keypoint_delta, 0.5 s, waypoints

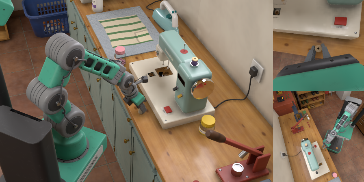R 48 1267 1267, 32 91 27, 64 0 -76, 26. Camera 1302, 1 68 74, 100 -2 0

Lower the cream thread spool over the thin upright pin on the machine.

R556320547504500497497500506
